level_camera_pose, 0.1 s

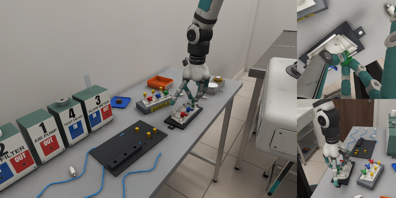R 170 378 678, -1 100 0, 78 1 -62, 9, tips 0 -14 146, 110 -35 132, 8 8 148, -8 8 148, -113 -36 129. Camera 452, -2 49 87, 100 5 0
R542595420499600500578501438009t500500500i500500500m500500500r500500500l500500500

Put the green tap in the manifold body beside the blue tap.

R543595419499600500579501439000t500506497i502499498m493495497r506496497
